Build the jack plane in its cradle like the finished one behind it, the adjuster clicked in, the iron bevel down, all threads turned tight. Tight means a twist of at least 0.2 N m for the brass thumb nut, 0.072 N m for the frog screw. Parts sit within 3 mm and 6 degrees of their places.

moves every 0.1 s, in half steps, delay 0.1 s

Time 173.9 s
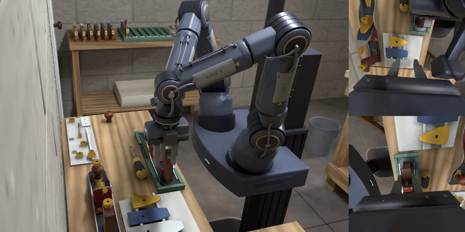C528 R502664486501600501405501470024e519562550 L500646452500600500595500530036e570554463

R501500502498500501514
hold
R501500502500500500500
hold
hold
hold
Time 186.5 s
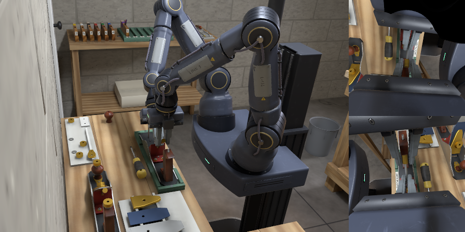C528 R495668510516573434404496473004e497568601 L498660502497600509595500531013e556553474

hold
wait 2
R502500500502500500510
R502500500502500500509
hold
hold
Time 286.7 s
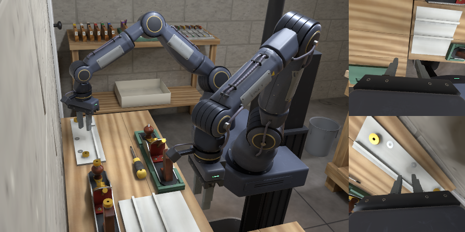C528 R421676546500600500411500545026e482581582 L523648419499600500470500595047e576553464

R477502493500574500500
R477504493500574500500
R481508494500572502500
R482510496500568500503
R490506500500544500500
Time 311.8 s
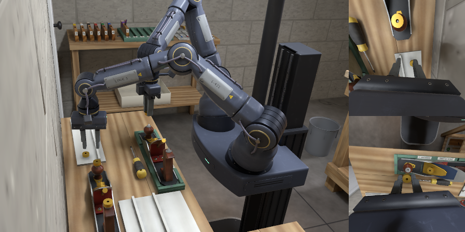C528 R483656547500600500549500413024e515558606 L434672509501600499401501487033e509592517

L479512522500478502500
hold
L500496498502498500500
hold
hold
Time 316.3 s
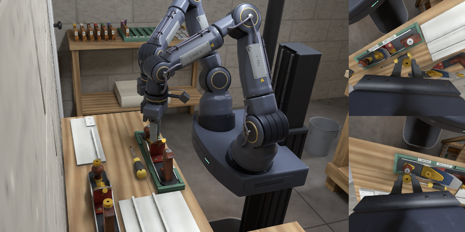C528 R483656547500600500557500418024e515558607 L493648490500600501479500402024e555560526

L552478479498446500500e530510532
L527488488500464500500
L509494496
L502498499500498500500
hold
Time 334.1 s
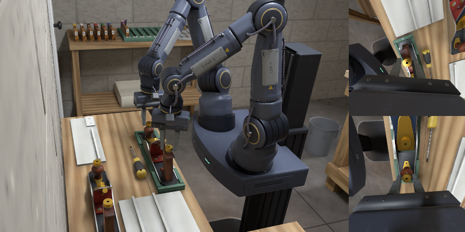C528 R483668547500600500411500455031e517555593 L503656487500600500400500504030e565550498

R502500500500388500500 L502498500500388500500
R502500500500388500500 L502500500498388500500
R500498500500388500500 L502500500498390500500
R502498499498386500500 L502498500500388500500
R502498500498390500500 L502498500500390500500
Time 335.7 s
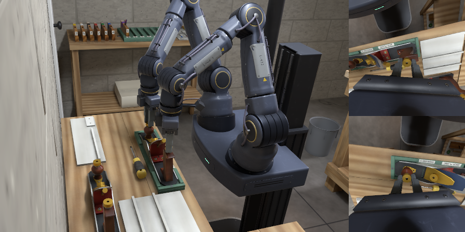C528 R483668547500600500539499408024e512558599 L503656487500600500490500401024e559560527

R502500500500612500500 L504500501502612500500
R502500500500612500500 L504500501502612500500
R502500500500614500500e513492478 L504500501502614500500
R502500500500614500500 L504500501500614500500
R502500500500612500500 L504500501500612500500
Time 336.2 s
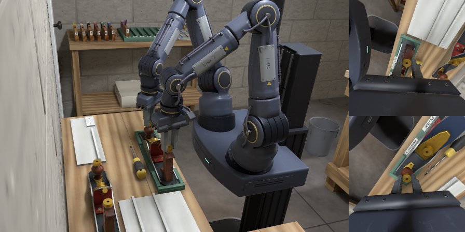C528 R483668547500600500443500418024e515556595 L502656487500600500411500455024e563552509

R502500500500610500500 L504500501502612500500
R502500500500612500500 L504500501502614499500
R502500500500612500500 L504500501500612498500
R502500500500612498500 L504500501500612500500
R502500500500612498500 L504500501500614500500
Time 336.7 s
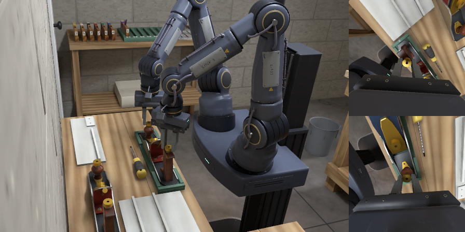C528 R483668547500600500400500504024e518554591 L502656487500600500414500551024e565550492

R502500500500610500500 L504498501500610498500e499502467
R502500500500614500500 L504498501500612498500
R502500500500612500500 L504498501500612500500
R502500500500612500500e515494473 L504498501500614500500
R500500500500612500500 L504498501500610500500
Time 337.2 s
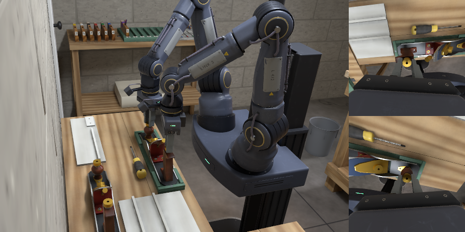C528 R483668547500600500450500586024e521553587 L502656487500600500498500600024e566550482

R500500500500612500500 L504498501500610500500
R500500500500610500500 L504498501500610500500
R502500500500612500500 L504498501500614500500
R502500500500610500500 L502498500500612500500
R502500500500612500500 L502498500498612500500e496502491
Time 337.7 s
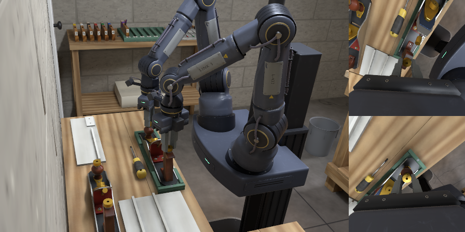C528 R483668547500600500545500589024e526552580 L503656487500600500583500556024e565551475

R502500500500612500500 L502498500498612500500
R502500500502614500500 L502498500500614500500
R502500500502612500500 L502498500500612500500
R502500500500612500500 L502498500500612500500
R502500500500610500500e527508447 L502498500500610500500
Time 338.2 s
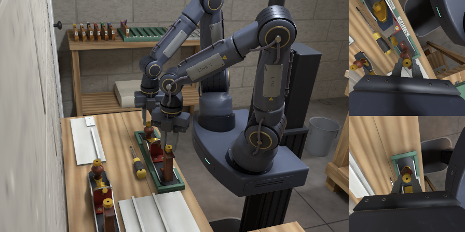C528 R483668547500600500600500509023e531552571 L503656487500600500592500460024e565552472

R501500502500610500500 L502498500500612500500
R501500502502610500500 L502498500500612500500
R501500502502612500500 L502498500500610500500
R503500503500604500500 L502498500500602500500e499502496
R504500501500568500500e520516451 L502498500500570500500
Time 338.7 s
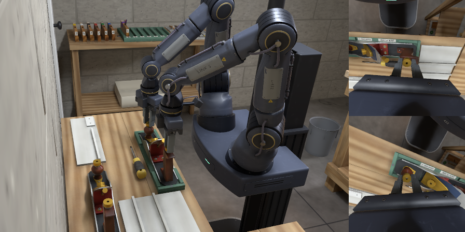C528 R483668547500600500562500421023e538554557 L503656487500600500517500401024e565553468

R504500501500526500500
L502498500500504500500
hold
R502500500500498498510 L502498500500500500510
R502500500500498498508 L502498500500500500507
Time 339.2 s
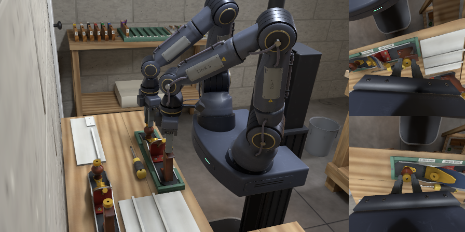C528 R483668547500600499544500410023e541556551 L503656487500600500496500400024e564553468

hold
hold
R501498502500492500500 L502500500500492500500
R501498502500456500500 L501500502500456500500
R501500502500416502500 L503500503500416500500
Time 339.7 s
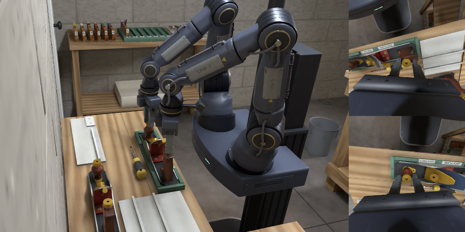C528 R483668547500600500549500413031e541556551 L503656486500600500501500400031e564553468

R501500502500394502500 L501498502500394500500
R502498500500386500500 L502498500500386500500
R502498500500388500500 L502498500500388500500
R502498500500388500500 L502500500500386500500
R501498502500388500500 L501498502498386500500
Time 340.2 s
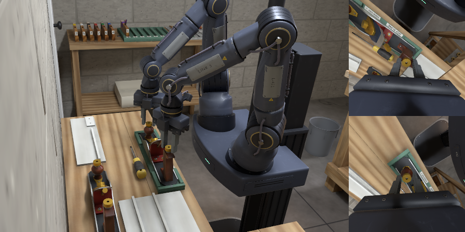C528 R483668547500600500599500489031e535553564 L503656487500600500582500442031e565552470

R501498502500386500500 L501498502498386500500e501498521
R502500500500388500500 L501498502500388500500
R502500500500388500500 L502500500500388500500
R502498500500388500500 L502500499500386500500
R502498500500388500500 L502498500500388500500
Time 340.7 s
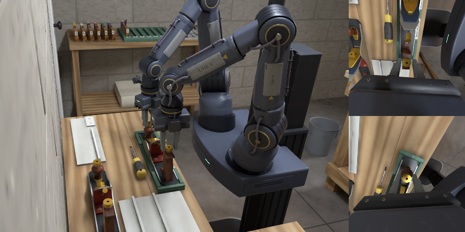C528 R483668547500600500562500578031e528552576 L503656487500600500593500538031e565552474

R502500500500388500500 L501498502500386500500e500494525
R502500500500388500500 L502498500500386500500
R501498502500390500500 L502500500500390500500
R501498502500388500500 L502500500500390500500
R502498500500390500500 L502500500500390500500
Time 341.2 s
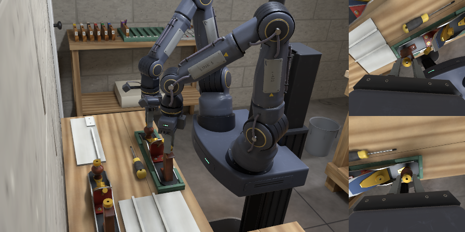C528 R483668547500600500467500594031e523553584 L503656487500600500517500599031e565550479

R502500500500390500500 L502498500500388500500e498498534
R502500500500388500500 L502498500500388500500
R502498500500390500500 L501498502500390500500
R502498500500388500500 L502500500500388500500
R502498500500386500500 L502500500500386500500
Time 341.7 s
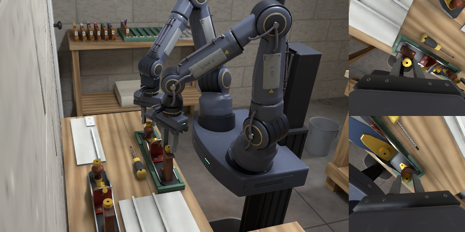C528 R483668547500600500403500523031e519554589 L503656487500600500426500567031e565550487

R502500500500390500500 L502498500500390500500e496504552
R502500500500388500500 L502498500500388500500
R502500500500388500500 L502498500500390500500
R502498500500390500500 L502500500500390500500
R502498500500388500500 L502500500500388500500
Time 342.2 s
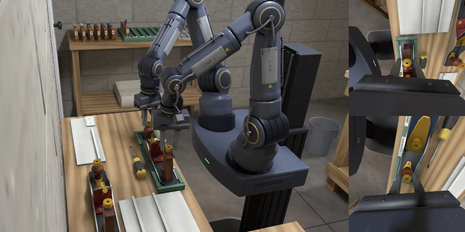C528 R483668547500600500429500430031e516555593 L503656487500600500404500473031e564551501

R500498500500390502500e494504509 L502500500500390500500
R502500499500388500500 L502500499500388500500
R502500499500386500500 L504498499500388500500
R502500500500388500500 L502498500500390500500
R502498500498394500469 L502500500500394500469
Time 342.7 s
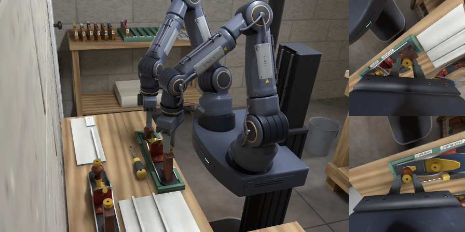C528 R483668547500600500520500402031e513557596 L503656487500600500470500405031e561556518

R502498500500434500500 L502500500500434500500
R502498500500474500500 L502500500500476500500
R502498499
hold
hold
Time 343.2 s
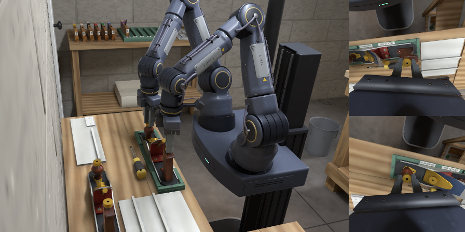C528 R483668547500600500557500418024e512558599 L502656487500600500510500401023e559561528

hold
hold
R502500500500544500500 L502500500500544500500
R502500500500588500500 L504500501500588500500
R502500500500610500500 L504500501500610500500
R502500500500610500500 L504500499500608500500
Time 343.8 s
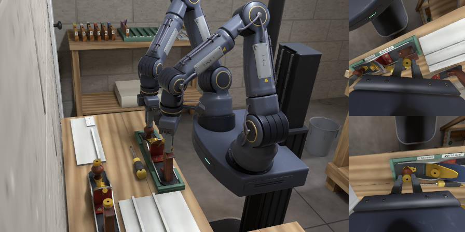C528 R483668547500600500522500402024e513557598 L502656487500600500472500404023e560558523

R502500500500612500500 L504500501500612500500
R502500500500610500500 L502500500500610500500
R502500500500610500500 L502500500500612500500
R502500500500610500500e515492479 L502500500500610500500
R502500500502610500500 L502500500500610500500
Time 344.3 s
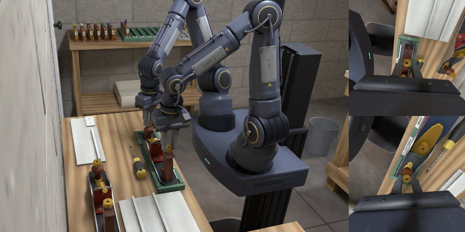C528 R483668547500600499431500428024e515556595 L503656487500600500405500470023e564551505

R502500500502610500500 L502500500500612500500
R502500500500610500500 L502500500500610498500
R502500500500612500500 L502500500500610498500
R502500500500612500500 L502500500500610500500
R502500500500608500500 L502498500500608500500
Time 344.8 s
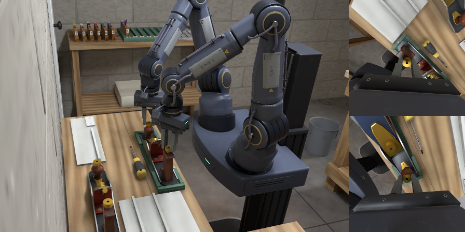C528 R483668547500600500402500518024e519554590 L503656487500600500422500563023e565550490

R502500500500610500500 L502498500500610500500e499502471
R502500500500610500500 L502498500500610500500
R502500500500610500500 L502500500500610500500
R502500500500608500500 L502500500500608500500
R502500500500610500500 L502498500500610500500
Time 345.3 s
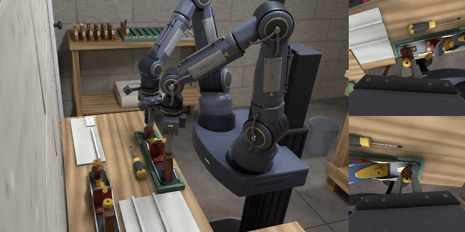C528 R483668547500600500460500592024e522553585 L503656487500600500510500600023e565550481

R502500500500610500500 L502498500500610500500
R502500500500608500500e519496470 L502498500500608500500
R502500500500610500500 L502498500500610500500
R502500500500610500500 L502498500500610500500
R502500500500610500500 L502498500500610500500e498502491
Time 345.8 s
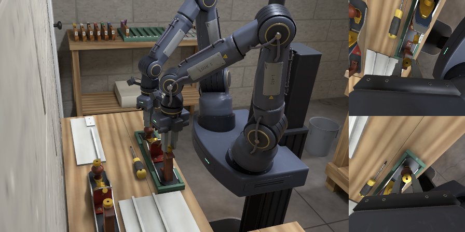C528 R483668547500600500555500583024e526552578 L503656487500600500588500547023e565551475

R502500500500608500500 L502498500500608500500
R502500500500610500500 L502498500500610500500
R502500500502610500500 L502498500500610500500
R502500500502608500500 L502498500500608500500
R502500500500608500500 L502498500500610500500
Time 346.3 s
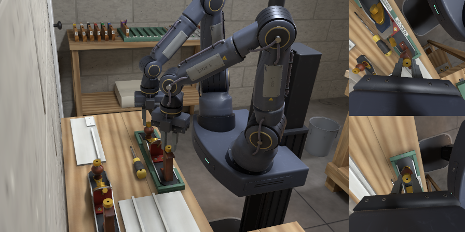C528 R483668547500600500600500501024e532552569 L503656487500600500589500454023e565552471

R502500500500610500500 L502498500500612500500
R502500500500608500500 L502498500500608500500
R502500500500602500500 L502498500500602500500
R502500500502566500500 L502498500500568500500
L504498501500530500500
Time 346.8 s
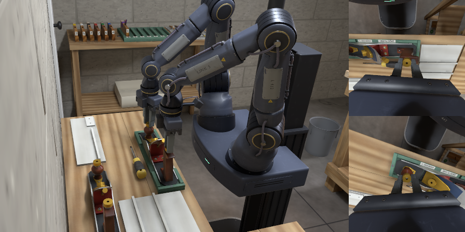C528 R483668547500600499560500420023e539555556 L502656487500600500517500401023e564553468

R502500500500504500500
hold
R502500500500504500500
R502500500500522500500
R502500500500538500500e514514466
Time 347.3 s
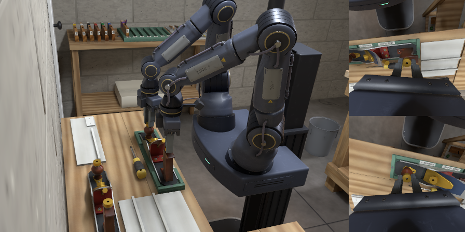C528 R483668547500600500555500416023e540555554 L502656487500600500512500401023e564553467

R502500500500530500500
hold
hold
R502500500500524500500e512516466
R502500500500542500500e522530439
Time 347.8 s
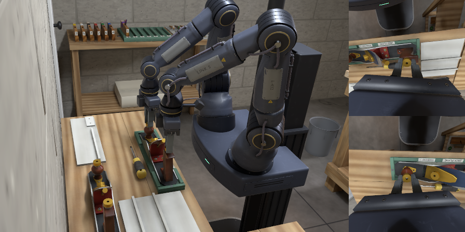C528 R483668547500600500540500408023e542557550 L502656487500600500511500401023e564553467

R502500500500534500500
hold
hold
R502500500500524500500e513524462
R502500500500542500500e521542437
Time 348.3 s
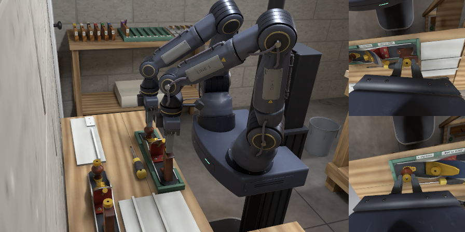C528 R483668547501600500522500402023e544561542 L502656487500600500511500401023e564553467

R502500500500534502500
L504498501500502500500
R502500500500506500500
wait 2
R502500500500504500510 L504500501500502500510
R502500500500504500508 L504500501500502500508
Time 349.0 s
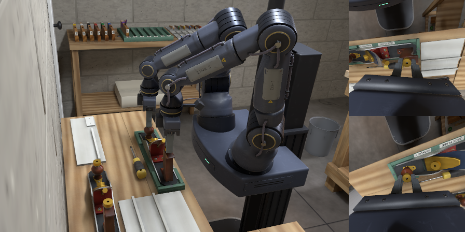C528 R483668547500600500504500400023e547566535 L502656487500600500511500401023e564553467

hold
hold
R501494502e504504493 L502494500
R501476502e517508490 L502476500
R499454504500496500500e526510487 L500456498500496500500
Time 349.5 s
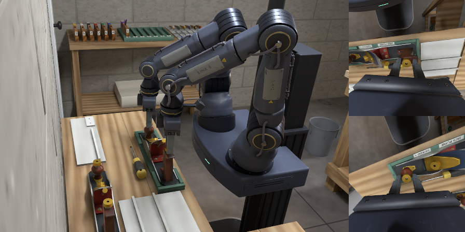C528 R483668547500600500503500400031e548567534 L503656487500600500510500401031e565553467

R492446517500470500500e515504495 L502456484500470500500
R484448533500442500506e495484521 L503468468500444500505
R474446551500430500500e479460553 L502476449500430500500
R467438562500428500509 L502476437498428500509
R465438564500428500500 L506476432498428500500
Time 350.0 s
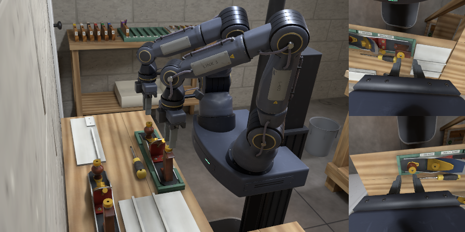C528 R480655553500600500536500407036e549564538 L503647480500600501542501409031e571553466

R467440562500426500500 L506478432500428500500
R475456547500428500500 L504484448500428500500
R482470533500434500500 L502488464498432500500
R492484517500458500500 L502492482498456500500
R499494506
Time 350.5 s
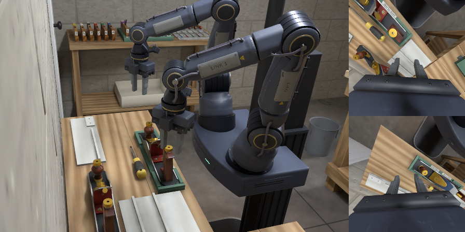C528 R472643566500600500584500446040e544554558 L504643465500600500588500453040e576553464

L502500500
R502500500500500500500
hold
hold
hold
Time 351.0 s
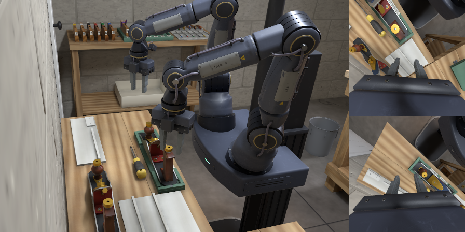C528 R472642567500600500588500452040e543553560 L504642464500600500591500459040e576553464

L501498502
hold
hold
hold
hold
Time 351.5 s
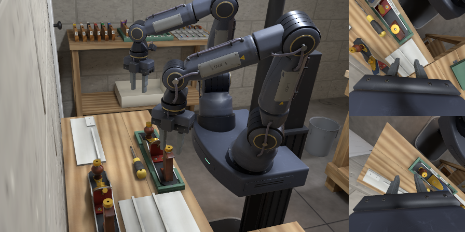C528 R472642567500600500588500452040e543553560 L504642464500600500591500459040e576553464

done
